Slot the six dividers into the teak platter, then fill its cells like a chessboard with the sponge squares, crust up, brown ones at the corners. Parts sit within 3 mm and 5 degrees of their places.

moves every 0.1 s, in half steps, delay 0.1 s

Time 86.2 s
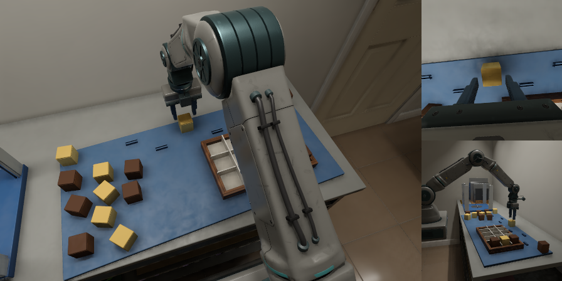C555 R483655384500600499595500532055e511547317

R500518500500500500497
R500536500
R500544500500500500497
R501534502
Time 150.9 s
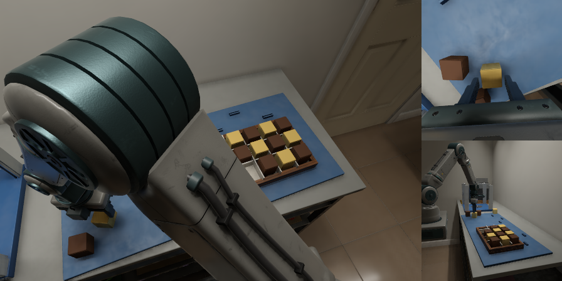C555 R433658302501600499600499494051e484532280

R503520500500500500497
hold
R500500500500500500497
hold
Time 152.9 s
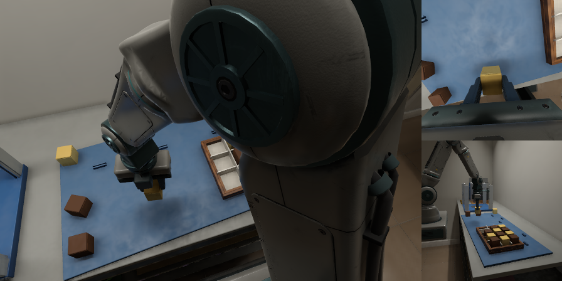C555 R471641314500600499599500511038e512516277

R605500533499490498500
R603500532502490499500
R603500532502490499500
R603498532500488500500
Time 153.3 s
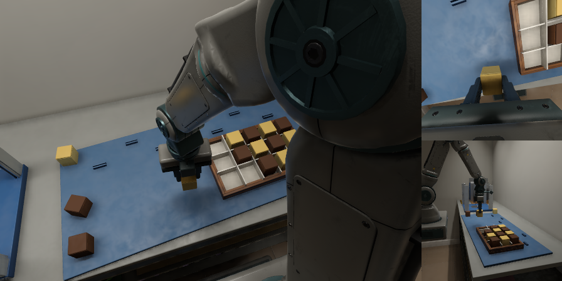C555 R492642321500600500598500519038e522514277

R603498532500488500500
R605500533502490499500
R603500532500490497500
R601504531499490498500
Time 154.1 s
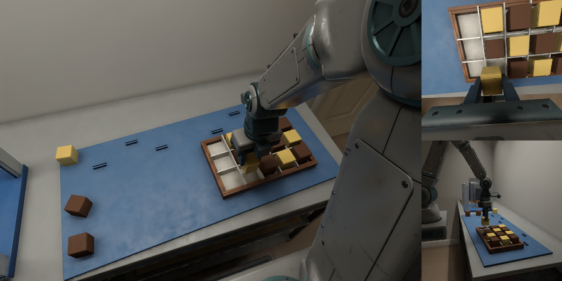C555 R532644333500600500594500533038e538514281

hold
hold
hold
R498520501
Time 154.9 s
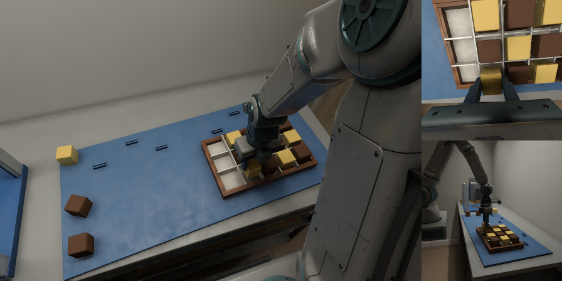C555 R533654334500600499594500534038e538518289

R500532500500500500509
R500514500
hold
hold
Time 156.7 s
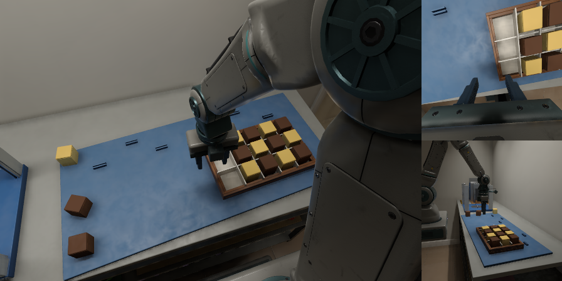C555 R502639328501600499598499521054e528513278

R393500479500512503500
R393500479498512501500
R391500480500512500500
R391502478500512500500
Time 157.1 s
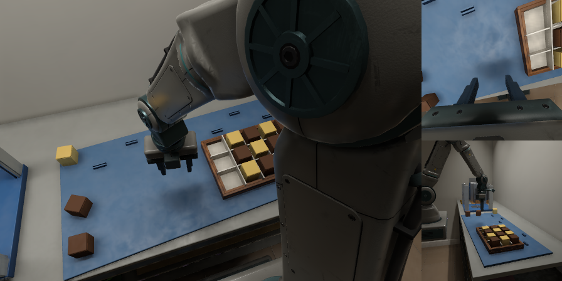C555 R479639323501600499599499512054e518516279

R393500476501512502500
R393500479501512502500
R393500479498512501500
R393500479498512501500
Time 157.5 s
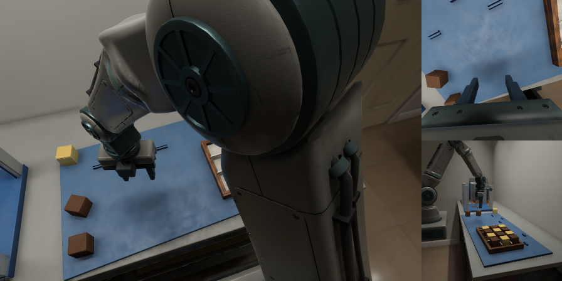C555 R457639319501600500600499503054e507520280

R393500479501512502500
R393502479501512502500
R393508479500512500500
R398518480500512500500
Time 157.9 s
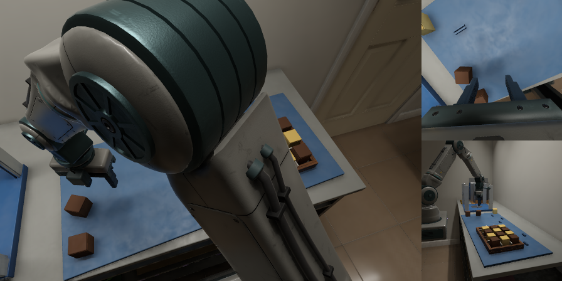C555 R434639314501600500600499494054e494526281

R412542481501512502500
R432564486501512502500
R458566493501510502500
R483554498501506502500
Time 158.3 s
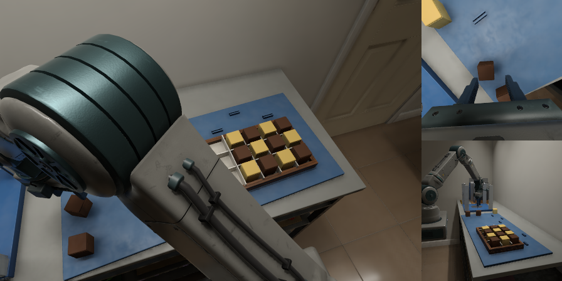C555 R416647311501600500599499485054e480537281

R497528500
R501510502
hold
hold
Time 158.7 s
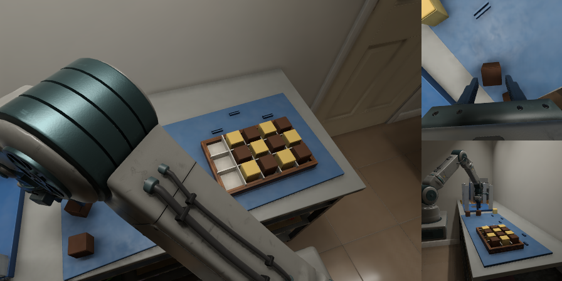C555 R413655310501600500598499482054e476541282

R502518499500500500497
R500536500
R500542500500500500497
R501534502
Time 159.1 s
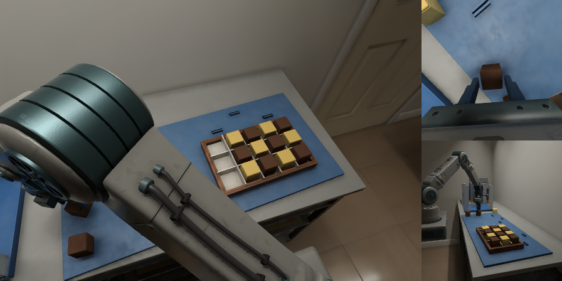C555 R413659310501600500598499482049e474543283

R502518499500500500497
R500508500
R500500500500500500497
hold
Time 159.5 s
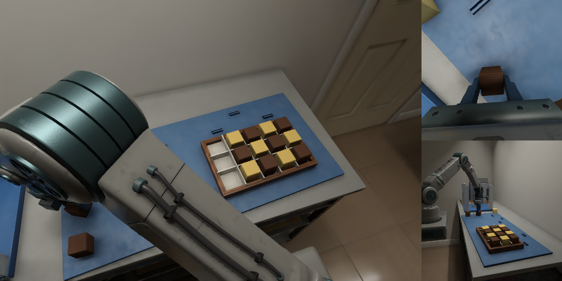C555 R413663310501600500598499482044e473545284

R500500500500500500497
hold
R500496500
R500478500500500500497
R503456500
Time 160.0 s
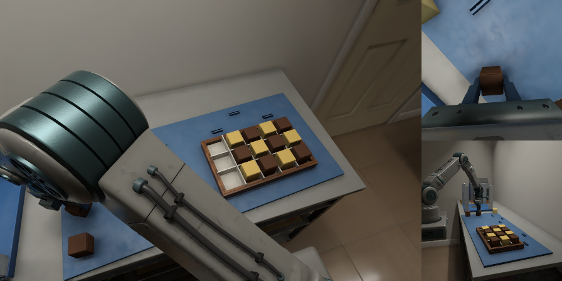C555 R413663310501600500598499482042e473545284

R510428502500496500500
R520410509500492500497
R546418522500490500500
R570440536500488500500e566452511
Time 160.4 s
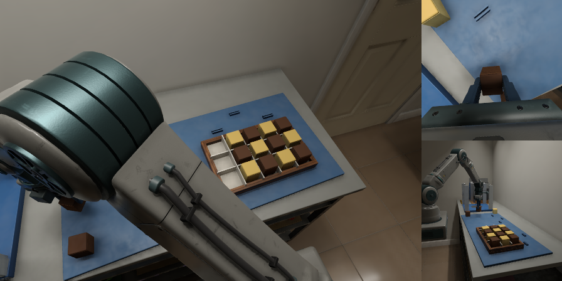C555 R415652311501600500599499484040e479538281

R589470543499486498500
R596490545499486498497
R598500547500486500500
R599500548500486500500
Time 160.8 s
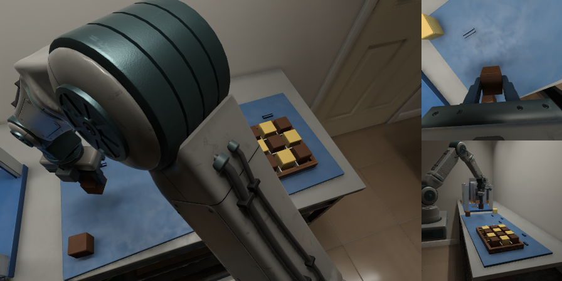C555 R432641319501600500600499494039e492529284

R599500548500486500500
R599500548500486500500
R599500546499486498500
R600498547499486498500
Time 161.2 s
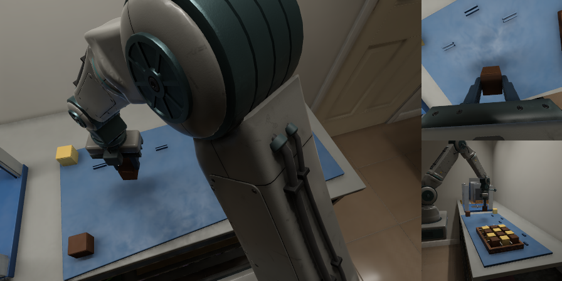C555 R453642329500600500600500505038e504525287

R599500548500486500500
R599500548500486500500
R599498546500486500500
R599500546500486500500
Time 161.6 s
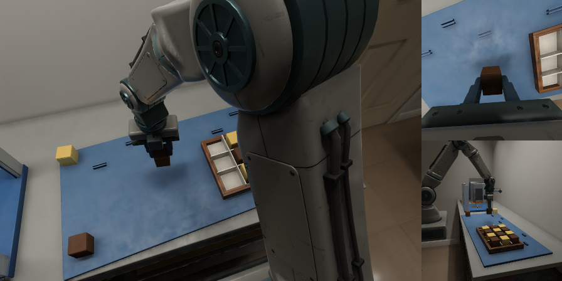C555 R473641339500600500599500515038e515522291

R599500548500486500500
R599500548499486498500
R598502547500486497500
R592508543502488499500
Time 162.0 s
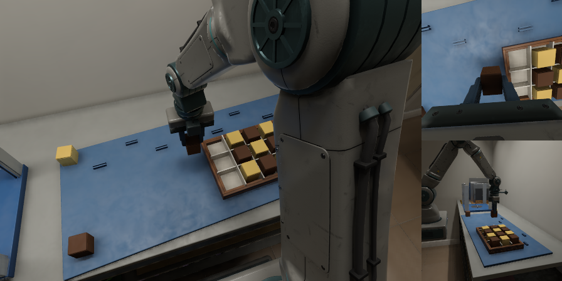C555 R491641348500600499597501524038e525522294

R572516534500490500500
R547520523500492500500
R522514511
R507504502
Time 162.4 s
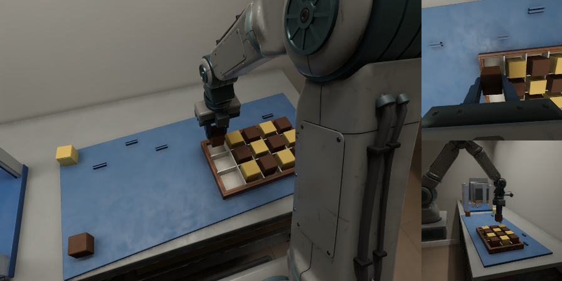C555 R509644356500600499594500533038e532524298

hold
hold
R499520498
R500540497
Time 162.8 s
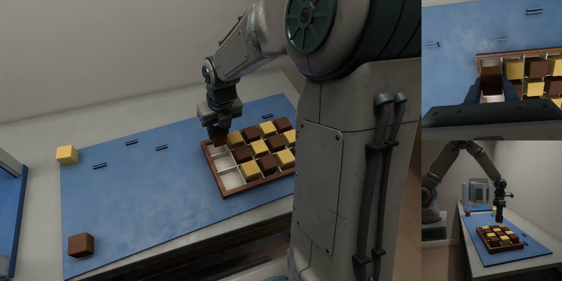C555 R510645357500600500594500533038e532524299

R500556500
R501556502
R500546500
R500530500500500500509
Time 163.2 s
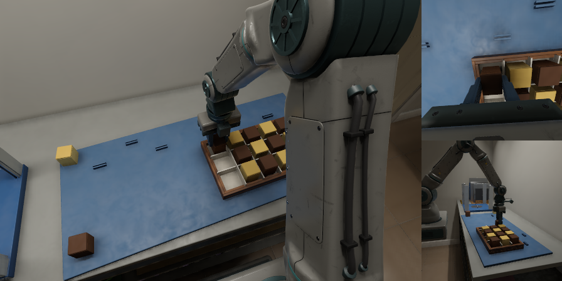C555 R510656357500600499594500533038e530529305

R500514500
hold
hold
hold
hold
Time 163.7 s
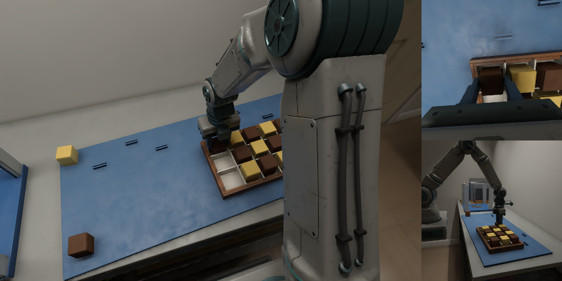C555 R510659357500600499594500533047e530531307

R500478500
R499452498
R492420499e516462456
R480408498500502500507
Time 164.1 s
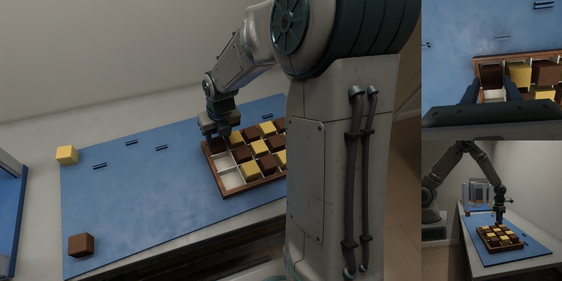C555 R510652356500600499594500533047e530528304

R448424499501502502500
R411456495501502502500
R388482496503504500500
R385494496
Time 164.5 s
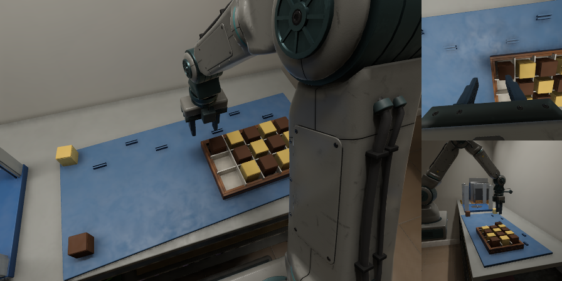C555 R497639356500600500595500532054e529523296

R385500496503504500500
R385502496
R384500494503504500500
R386500493504504502500
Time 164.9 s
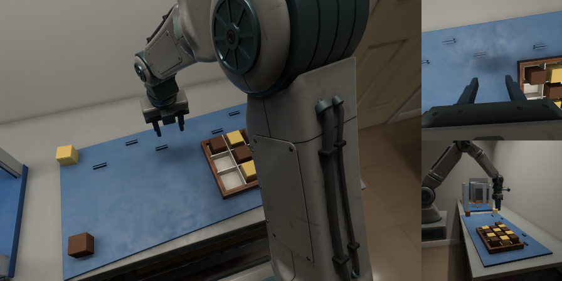C555 R473639355500600502596499529054e517526298

R384500494504504502500
R385500496
R385500496503502500500
R387500494504504502500
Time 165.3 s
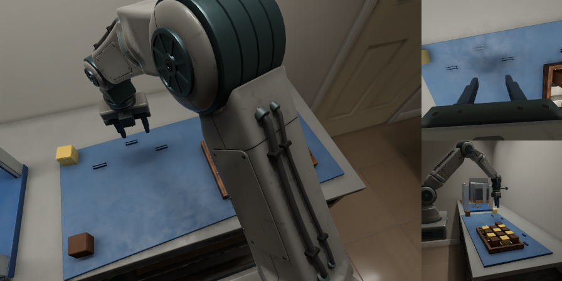C555 R449639354500600504596499527054e503532299

R386500493
R384500494504504502500
R385502496
R387502494503504500500
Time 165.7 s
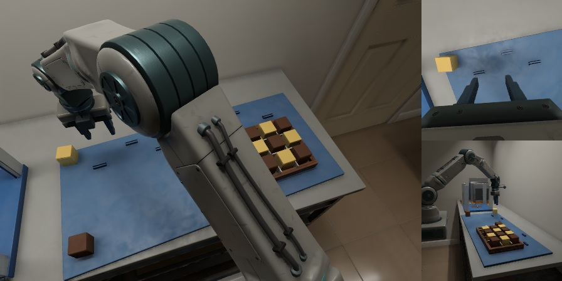C555 R424639353500600507597499524054e489542299

R387506494503504500500
R387514494504504502500
R402540494
R422564496503502503500
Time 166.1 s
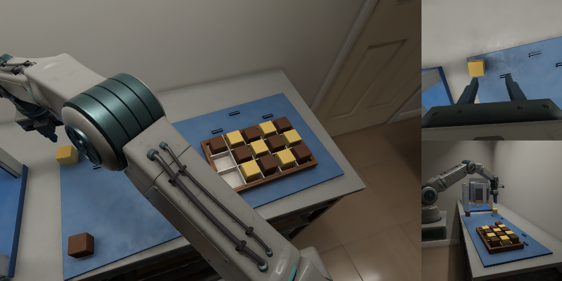C555 R401641351500600508598499521054e474558299

R453570500503502503500
R477556501504502502500
R496530501
hold
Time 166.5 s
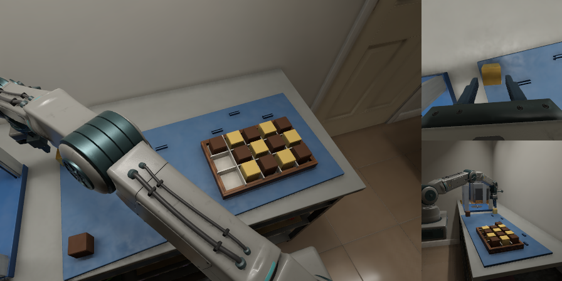C555 R393653351499600510598499520054e465575298

hold
hold
R500518503500500500497
R500536503
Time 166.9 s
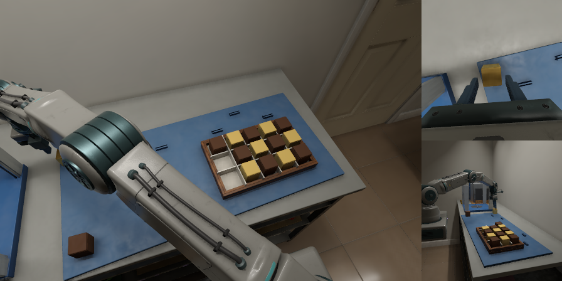C555 R393654351499599510598499519054e465575298

R500542503500502500497
R500534500
R500518500500500500497
hold
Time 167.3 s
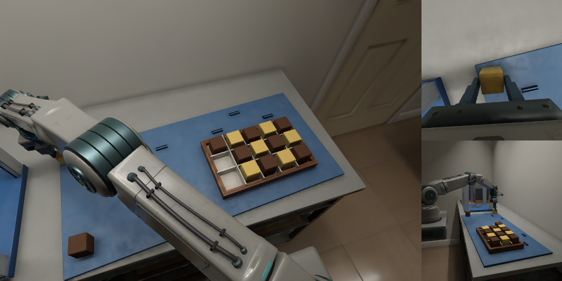C555 R392662352499599510598499518046e464579299

R500500500500500500497
hold
R500500500500500500497
hold
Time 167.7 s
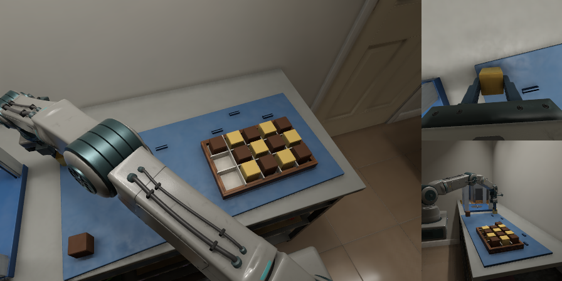C555 R392662352499599510598499519043e464580299

R500496500
R502478499500500500497
R503454500
R512424498
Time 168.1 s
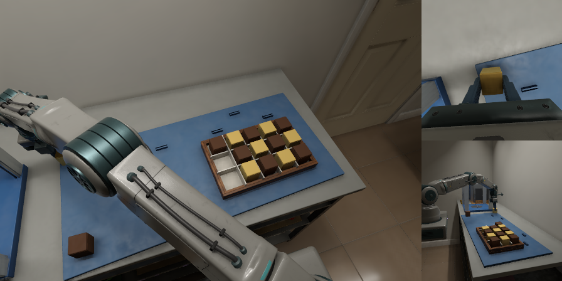C555 R392660351499599510598499519041e464579299

R524408498500498500497
R554418497500496500500e550398501
R584444496
R604472495498498501500
